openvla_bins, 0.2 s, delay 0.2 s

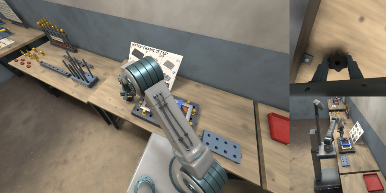R -117 19 837, 1 56 83, -100 5 -2, 37. Base. Head 26 56. Camera 725, 0 -56 -83

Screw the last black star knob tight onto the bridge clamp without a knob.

130 122 118 128 125 124 63 128 128 128 128 128
